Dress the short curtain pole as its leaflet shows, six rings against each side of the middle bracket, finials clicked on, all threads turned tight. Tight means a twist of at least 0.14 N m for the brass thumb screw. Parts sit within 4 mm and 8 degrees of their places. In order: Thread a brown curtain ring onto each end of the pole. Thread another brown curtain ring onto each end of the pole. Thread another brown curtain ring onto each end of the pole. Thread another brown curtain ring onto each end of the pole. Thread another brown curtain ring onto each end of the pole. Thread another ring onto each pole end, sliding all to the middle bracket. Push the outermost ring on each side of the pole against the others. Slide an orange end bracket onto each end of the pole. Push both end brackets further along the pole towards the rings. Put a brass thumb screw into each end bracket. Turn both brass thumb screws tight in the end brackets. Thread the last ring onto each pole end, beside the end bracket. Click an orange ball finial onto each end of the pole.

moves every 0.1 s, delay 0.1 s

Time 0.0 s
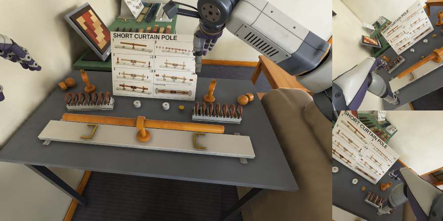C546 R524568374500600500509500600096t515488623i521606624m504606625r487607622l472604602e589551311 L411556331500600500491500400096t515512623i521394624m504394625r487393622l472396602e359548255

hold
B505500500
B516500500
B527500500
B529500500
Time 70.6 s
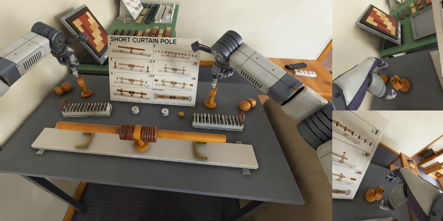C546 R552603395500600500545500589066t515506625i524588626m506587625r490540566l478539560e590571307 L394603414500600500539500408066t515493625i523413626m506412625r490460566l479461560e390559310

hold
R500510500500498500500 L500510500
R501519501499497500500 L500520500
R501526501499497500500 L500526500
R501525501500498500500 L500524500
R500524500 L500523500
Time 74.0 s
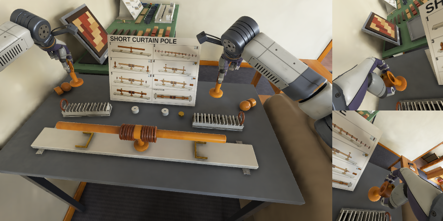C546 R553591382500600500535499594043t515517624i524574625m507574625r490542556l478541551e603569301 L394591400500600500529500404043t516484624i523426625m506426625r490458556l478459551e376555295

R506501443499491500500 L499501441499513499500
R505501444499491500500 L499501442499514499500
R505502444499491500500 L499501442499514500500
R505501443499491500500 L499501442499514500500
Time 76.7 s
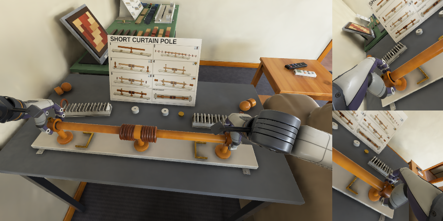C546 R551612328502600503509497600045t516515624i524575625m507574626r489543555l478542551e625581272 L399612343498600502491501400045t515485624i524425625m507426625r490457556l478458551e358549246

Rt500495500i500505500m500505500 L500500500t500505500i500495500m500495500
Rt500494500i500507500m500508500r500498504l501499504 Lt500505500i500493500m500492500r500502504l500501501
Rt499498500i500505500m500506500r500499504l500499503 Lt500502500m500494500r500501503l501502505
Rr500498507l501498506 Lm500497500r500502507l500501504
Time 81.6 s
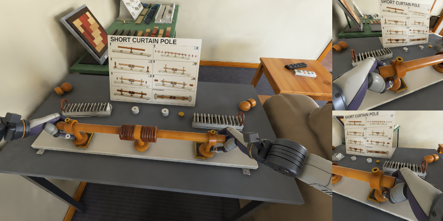C546 R540626330436577506510500599010t515534625i523559625m506559625r490540566l478539560e632584249 L411626343564577493490500401011t515466624i524441625m507440625r490460566l479461559e358553251

R493500500 L507499499
R495500500
L502500501t500499500
hold
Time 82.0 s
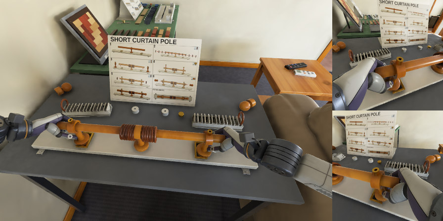C546 R537626330436577507510500599010t515534625i523559625m506559625r490540566l478539560e631587250 L413626342564577494490500401011t515467624i524441625m507440625r490460566l479461559e358553252

hold
Rt500501499
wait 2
Rt500501500
Lt501498500
R508500500t500486500i500513500m500513500 L492501501t501512500i500488500m500488500
R523500499t500484500 L478501503t501515499i500487500m500487500
R537500497 L463500505t500516499
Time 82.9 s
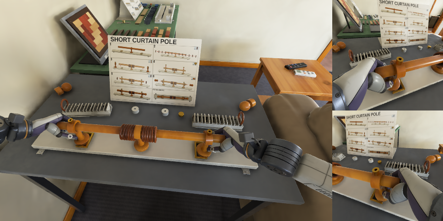C546 R538626330436577506510500599014t515532624i524562625m506562625r490540566l478539560e631586250 L412626342564577494490500401015t515468625i524438625m507438625r490460566l479461559e358553251

R544500496t500496500 L456499505t500506500
R541492496500500496500 L459492504500500504500t499500500
R533480498499500490500t500502500 L468481505501500510500
R521467501498499483500 L480467505502500517500t500498500
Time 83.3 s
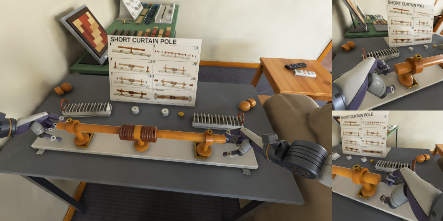C546 R553625329437578506510500599037t515520624i524572625m506572625r490540566l478539560e637574242 L397625344563578493490500401039t515481624i524428625m507427625r490460566l479461559e358553251

R509457503498498477500 L492457505503501523500e498495484
R499453506499495475500 L502452506504504526500
R491453508500491474500e490504546 L510453508505509525500
R485457511500486476500 L516458508505514523500
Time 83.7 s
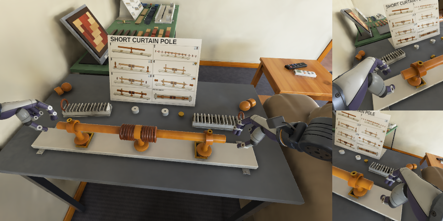C546 R559611330460591504508499600036t515521624i524572625m506572625r490540566l478539560e638569246 L392611346540592496488501401037t515479624i524428625m507427625r490460566l479461559e358551245

R480460512501482477500 L521461509506518522500
R478465512501481480500 L522465508506518520500
R480469510501483482500 L520470506505517517500
R485477507501487487500 L515478504503512512500
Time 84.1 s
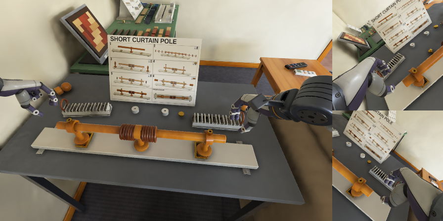C546 R554596333488599500487498599036t515521624i524572625m506572625r490540566l478539560e631569266 L398596349511599498468501405037t515479624i524428625m507427625r490460566l479461559e358551250

R493488504 L508489502501507506500
R498497501500498498500
hold
hold
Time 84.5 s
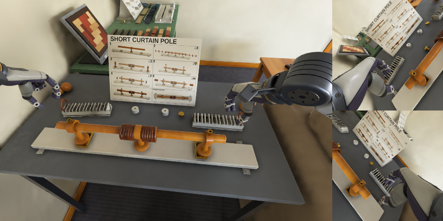C546 R550590335500600500475500597036t515521624i524572625m506572625r490540566l478539560e627568275 L401590350500600500457500410037t515479624i524428625m507427625r490460566l479461559e359551254

hold
Lt500503501i499495501m499504498
Lt500513502i497484502m498517487
Lt500524501i494475501m499528467
Lt500528498i493474498m500523458
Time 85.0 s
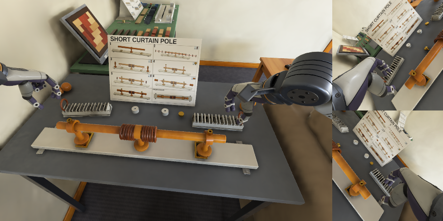C546 R550590335500600500475500597036t515521624i524572625m506572625r490540566l478539560e627568275 L401590350500600500457500410041t515483625i523421627m506434621r490460566l479461559e359551254

Lt500521497i494483496m501511465
Lm501503485
Lm501501494
Lm500500497
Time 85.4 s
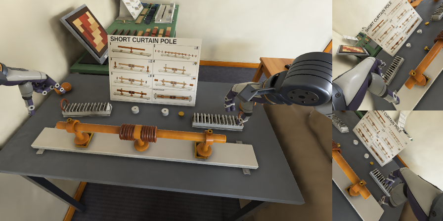C546 R550590335500600500475500597036t515521624i524572625m506572625r490540566l478539560e627568275 L401590350500600500457500410070t515511623i515395624m506457578r490460566l479461559e359551254

R499500502 L503500501500501500500t500495501i500505501
R492502510500498500500 L516503505496509498500t500484501i500511501
R483503520500495500500 L531506510491517495500t500484501i500516501
R476505528500493500500 L542509514488523493500t500488500i500513500
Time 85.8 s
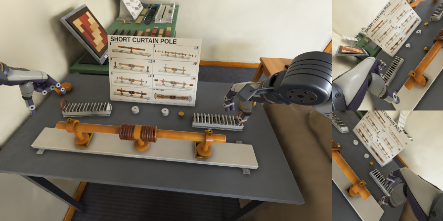C546 R549590338500600500474500596036t515521624i524572625m506572625r490540566l478539560e625569279 L404590351501600497451498413057t515502625i515403625m506457575r490460566l479461559e360552261

R473506533500492500500 L545510516487524493500t500488500i500513500
R472506533500492500500 L546510515487525493500t500486500i500513500
R472505532501492500500 L546509514487525493500t500486500i500513500e526508557
R472505531501492500500 L546509514487525492500t500499500i500502500e531506557
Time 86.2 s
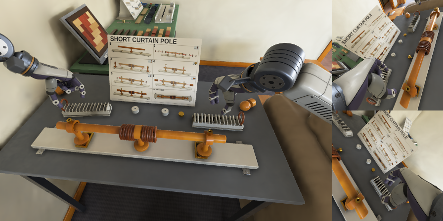C546 R540592348500600499465501594036t515521624i524572625m506572625r490540566l478539560e618571287 L419593355506598481429491430036t515488624i515418625m506457575r490460566l479461559e365555276

R472505532501492500500 L546509514487524492500t500496500i500505500m500500498r500500499l500500499e536509555
R472507532500493500500 L546510514487524493500t500498500m500500499r500500499l500501500e543511556
R473510531500493501500 L546511514487525493500r499500500e550511555
R476518528501494501500 L546511514487525493500t500499500i500501500m500500501r500500501l500500501
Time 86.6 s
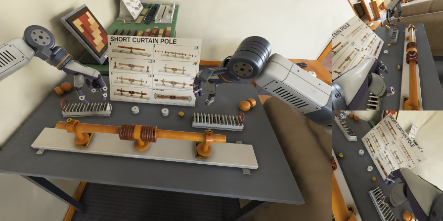C546 R529594360500600499455501589036t515521624i524572625m506572625r490540566l478539560e607572297 L437597360507592462409490459026t515482625i515426625m506457573r490460566l479461559e378559297

R479526524501495500500 L547514513487525493500t500495499i500505499m501500500r500500499l500500499
R484533519501497500500 L545525510488523494500t500500499i500499500m500500501r501500500l500499500
R487537515500498500500 L540537508489520494500t500496500i500504500m500499500r500500499
R490539512501498500500 L529549502492515496500t500502501i500498501m500500501r500500501l500500501
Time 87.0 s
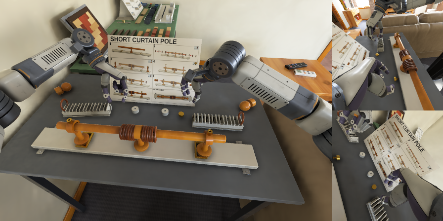C546 R520603370500600499449501586036t515521624i524572625m506572625r490540566l478539560e598575302 L454602364500584446400495492020t515478624i515429625m506457574r490460565l479461559e402563316

R490539511 L519553498495510497500t500497500i500504500m500500499r499500500l501500500
R491535510501499501500e490514500 L509548491497506499500t500501500i500499500m500500501
R492529508e491509501 L504536489499503499500
R495517505 L501520491t500501500m500500501
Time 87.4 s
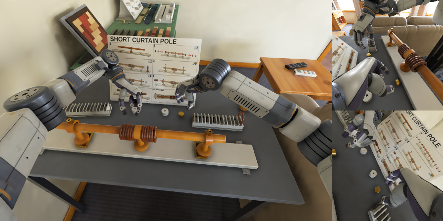C546 R516618374500600500447500585036t515521624i524572625m506572625r490540566l478539560e593582302 L463621364494579439400500509019t515478624i515430625m506457574r490460566l479461559e419573322

hold
hold
hold
hold
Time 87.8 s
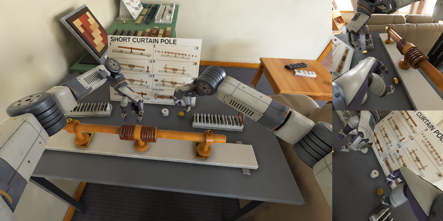C546 R515622375500600500447500585036t515521624i524572625m506572625r490540566l478539560e592583303 L463626361494579439400500510021t515478624i515428625m506457575r490460566l479461559e418576321

hold
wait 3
R501508501 L500508495
R501517501500499499500 L499515490
R500522500 L499519487499500500500e489508494
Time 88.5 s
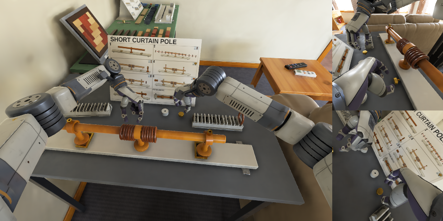C546 R516624376499600500447500585036t515521624i524572625m506572625r490540566l478539560e592583302 L463628360494579439400500509021t515478624i515428625m506457575r490460566l479461559e418576321

R500520500 L499516488
R500518500 L500514489
R500516500 L499511491
R500511499 L499507494
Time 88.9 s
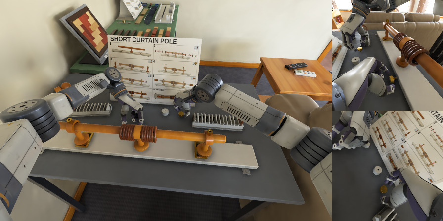C546 R516631376500600500447500585036t515521624i524572625m506572625r490540566l478539560e591587301 L463634356494579439400500509021t515478624i515428625m506457575r490460566l479461559e414579318

R500505500
hold
Rt500505500i500495500m500494500 Lt500494500i499505500
Rt500511500i500489500m500488500 Lt500488500i500511500
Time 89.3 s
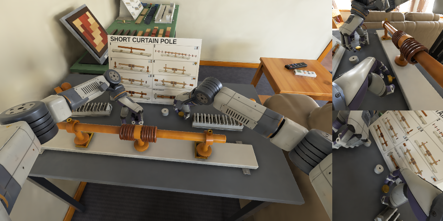C546 R516633376500600500447500585036t515521624i524572625m506572625r490540566l478539560e591588301 L463635355494579439400500509021t515478624i515428625m506457575r490460566l479461559e412580317

Rt500511500i500489500 Li500512500
Rt500503500i500499500m500499500l500500499 Lt500497499i500504499m500500499
Rt501506498i499498499m500499499r500500497l500500498 Lt501494498i501506498m500500497r500499498l500500498
Rt501510497i499496498m500497498l501500497 L500501500t501490496i502510496r501500497
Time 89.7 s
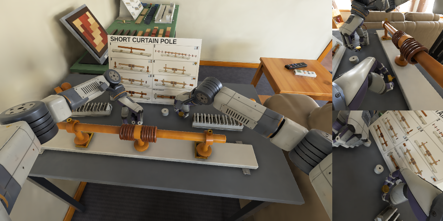C546 R516633376500600500447500585020t515529624i524565625m506564625r490540566l478539559e591588301 L463635355494579439400500509011t515471624i515435625m506457574r490460565l479461559e412580317

Rr500500497 Lt501489497m500500497l501500497
Rt501509498i499493498m500495498r500500497l501501497 Li501510497m500500497r500500497
Rr500500497 Lm500500497r500500497l501500498
Rr500500497l500500498 Lm500500497l500500498
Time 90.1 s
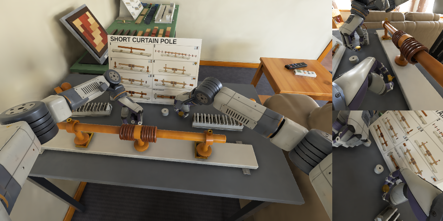C546 R516633376500600500447500585018t515531624i523565625m506563625r490540562l479540556e591588301 L463635355494579439400500509009t515471624i515436625m507456570r490460562l479460556e413580317

Rt501506498i500496499m500498499r500500497l500500498 Lm500500497r500500497l500500498
Rl500500498
R500490500r500501497l500501498 L500496503m500500497r500499497l500499498
R500472500t501506499l500501498 L501489507
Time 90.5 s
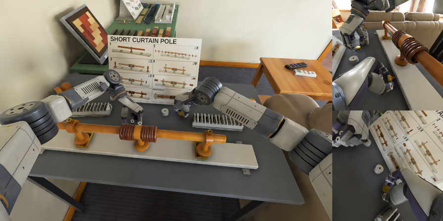C546 R516632376500600500447500585018t515530624i524564625m506563625r490540558l479540553e591588301 L463635355494579438400500509010t515471624i515436625m507456566r490460559l479460554e413580317

R500454500 L501482510m500500497l500499498
R500445499 L501479510501500500500m500499498r499499499
R500441499r499502499l500501499e503471510 L498475509504500500500
R500441498499498500500e503468510 L494468507507500500500
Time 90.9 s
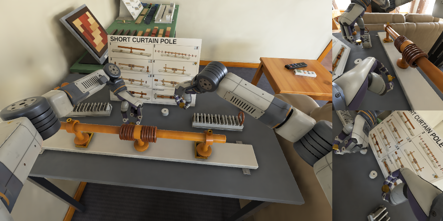C546 R516613375500600500447500585019t515530624i524564625m506563624r490541557l478541552e592580304 L463627359494580440400500509010t515471624i515436625m507456564r490459557l479459552e414576319

R502446495500493500500e504473507 L490462504510499500500m500499499r500499499l500499499
R504455490500486500500e507481502 L489456502513499500500
R506468485500480500500e510487498 L486457499515498500500
R508477481499475500500t501508498i499495499 L483459497518498499500
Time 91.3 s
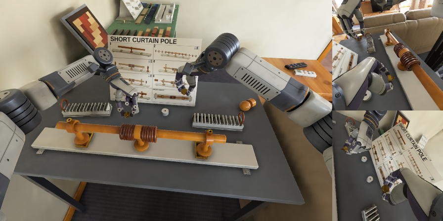C546 R517596372500600500434500575018t515530624i524564625m506563624r490543556l478542551e595571305 L459612360495588454400498508010t515471624i515436625m507455563r490458556l478458551e402568316

R508485478499472500500t501509498m500497499 L480466494520498499500
R508490477500470500500t502510497 L478472492521498499500e457484471
R508495477500470500500i499494498m500496499 L478478490521498500500e459485468
R509498478500470500500t502510497i499493498 L478482489521498500500
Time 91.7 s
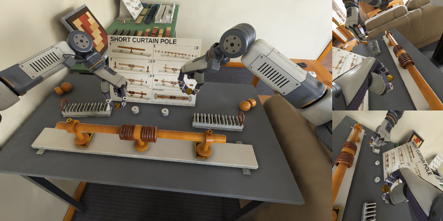C546 R520591364500600501411500545018t515531624i524564625m507563625r490543556l478542551e599570303 L451601359496598479400497505010t515471624i515436625m507455563r490458556l478458551e386562305

R509499478499470500500 L478484488521499499500
R509500478499470500500 L477485488521499499500
R508500478499470500500 L477487488521498499500
R509499478499470500500 L477487488521498499500
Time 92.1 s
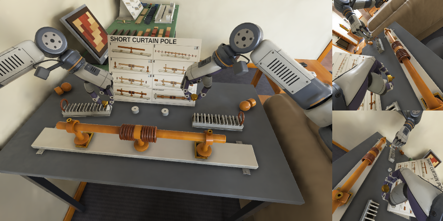C546 R523591356500600501401500512018t515531624i524564625m507562625r490543556l478542551e600571302 L444596356497600504400496502010t515471624i515436625m507455563r490458556l478458551e376560295

R509499478499470500500 L478489487521498500500
R509499478500470500500 L478490486521498500500
R508500478500470500500 L478493485521498500500
R508500477500470499500 L477495484521498499500
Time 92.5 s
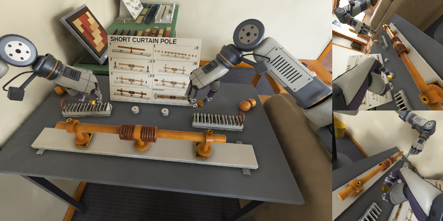C546 R526590348500600501404500473018t515531624i524564625m507562625r490543556l478542551e599572302 L435592352496595532400496498010t515471624i515436625m507455563r490458556l478458551e366557278

R508500477499471499500e497496503 L477497483521499499500
R508499478499470499500e497494503 L477499483521499499500
R508499478499470500500e500488503 L477501482521498500500
R508499478500470500500e502483503 L477502482521498500500
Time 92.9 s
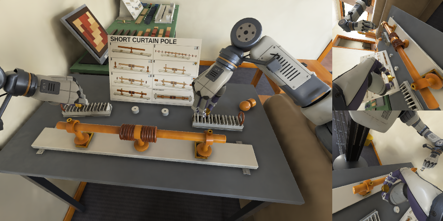C546 R530590339500600501422500438018t515531624i524564625m507562625r490543556l478542551e598571303 L426590346496582557400498496010t515471624i515436625m507455563r490458556l478458551e359552256

R508502479500473499500e506479501 L478504483520498500500
R507504482500476499500e504481501 L481507486517499499500
R505509486499482500500e504486500 L487512490512499499500e502495471
R504515492499488500500e504490499 L492517494508499500500
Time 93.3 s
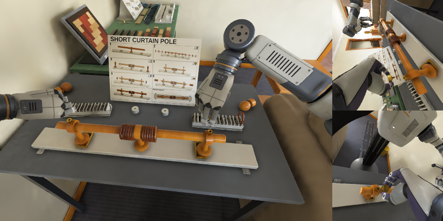C546 R532591332500600501448501415018t515531624i524564625m507562625r490543556l478542551e600565304 L418592341494566575400500493010t515471624i515436625m507455563r490458556l478458551e359545236

R503515496499493500500e503494499 L496516497
R501509498e502497499
L499503500500500500500
hold
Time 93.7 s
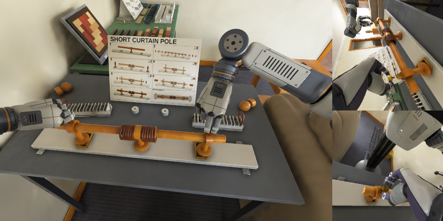C546 R533596330500600500456500410018t515531624i524564625m507562625r490543556l478542551e601562303 L417596340494562578400500492010t515471624i515436625m507455563r490458556l478458551e359545232

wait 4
R500500500
hold
hold
R500503501 L500503500
R499506501 L499505500
R499507501 L499507500
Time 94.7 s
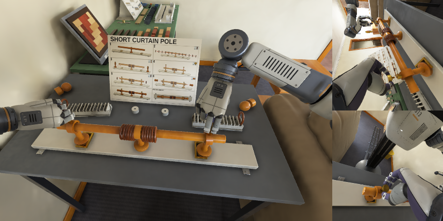C546 R533596330500600500456500410018t515531624i524564625m507562625r490543556l478542551e601562303 L417597340494562578400500492010t515471624i515436625m507455563r490458556l478458551e359545232

R499506500 L499506501
R500505500 L500506500
R500505500 L500505500
hold
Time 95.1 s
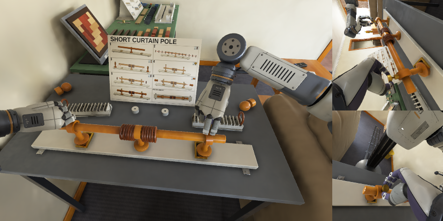C546 R533598330500600500456500410018t515531624i524564625m507562625r490543556l478542551e601563303 L416599340494562578400500492010t515471624i515436625m507455563r490458556l478458551e359546233

hold
R500500500
hold
hold
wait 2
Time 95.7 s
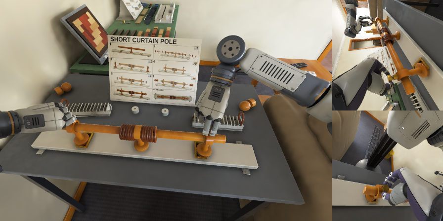C546 R533599330500600500456500410018t515531624i524564625m507562625r490543556l478542551e601564303 L416600340494562578400500492011t515471624i515435625m507455563r490458556l478458551e359546233

Lt500494499i501505499
Lt499500500i500501500
Lt500502500i500498500
Lt500504500i500496500
Lt500506500i500494500m500500502r500501502l500501501
Lt500506500i500494500m500501506r500503503l501503503
Lt500504500r500501506l500501504
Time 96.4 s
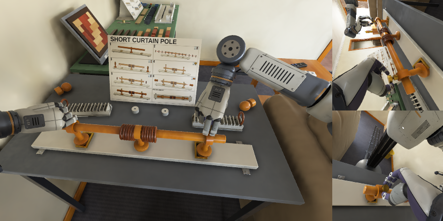C546 R533599330500600500456500410018t515531624i524564625m507562625r490543556l478542551e601564303 L416600340494562578400500492018t515476624i515431625m507455564r490459557l478459551e359546233

Lm500500506r500501504l500501503
L500495500m499500505r500500503l500499504
L500486500499499499500m499501505r500500502l501501504
L500480501497497498500r500500502l501501504
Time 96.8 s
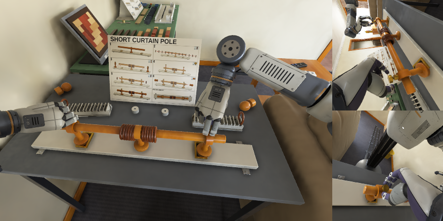C546 R533599330500600500456500410018t515531624i524564625m507562625r490543556l478542551e601564303 L417598340494562578400500492022t515479624i515428625m506456572r490460563l478460557e359545232

L500478502493494497500m500500502r500500502
L501481503490492496500m500500501r500500502
L501483503488491495500r500500502
L500488503491493495500
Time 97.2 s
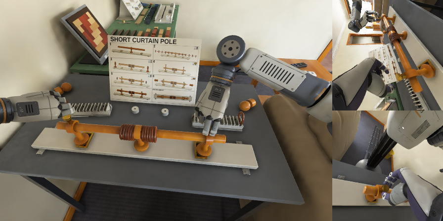C546 R533599330500600500456500410018t515531624i524564625m507562625r490543556l478542551e601564303 L417591340491570571401503484022t515479624i515427625m506457574r490460565l479461559e359544233

L500493502495496497500
L500498500
hold
hold
